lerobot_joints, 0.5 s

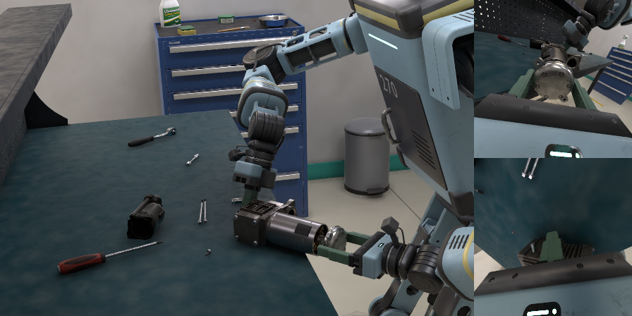R joints 88 29 -100 109 -133 59 136, 450 -30 32, 32 30 -90, -63 -64 -43, 0. L joints 7 58 -56 116 -128 -34 -27, 297 155 35, 71 -70 1, -70 -71 0, 71. Torso joints 468. Base. Camera 655 1385 697, -13 -93 -34, -99 15 -5
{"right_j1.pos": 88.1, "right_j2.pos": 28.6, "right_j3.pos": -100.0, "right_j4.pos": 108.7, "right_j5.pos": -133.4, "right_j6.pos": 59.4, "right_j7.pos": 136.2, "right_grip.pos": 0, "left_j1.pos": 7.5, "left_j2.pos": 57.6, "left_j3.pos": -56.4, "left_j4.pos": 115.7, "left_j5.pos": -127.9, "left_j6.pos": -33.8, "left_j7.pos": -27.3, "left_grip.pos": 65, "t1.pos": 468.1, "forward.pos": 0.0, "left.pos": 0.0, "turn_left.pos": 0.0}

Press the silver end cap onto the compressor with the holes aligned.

{"right_j1.pos": 88.0, "right_j2.pos": 28.5, "right_j3.pos": -100.0, "right_j4.pos": 108.7, "right_j5.pos": -133.2, "right_j6.pos": 59.2, "right_j7.pos": 136.2, "right_grip.pos": 0, "left_j1.pos": 8.3, "left_j2.pos": 56.2, "left_j3.pos": -56.1, "left_j4.pos": 115.4, "left_j5.pos": -127.5, "left_j6.pos": -32.3, "left_j7.pos": -27.7, "left_grip.pos": 56, "t1.pos": 468.0, "forward.pos": 0.0, "left.pos": -0.1, "turn_left.pos": 0.0}
